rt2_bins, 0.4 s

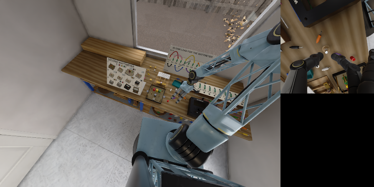R 545 -103 837, -4 3 -100, -79 61 5, 23, tips 0 -24 176, 30 125 157, 0 22 178, -30 125 157. Base. Camera 5 216 1664, 48 10 -87, 20 -98 0

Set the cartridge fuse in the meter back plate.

0 127 128 107 128 128 128 215 128 128 128 128 128 128 128 128 128 128 128 128 128 128 128
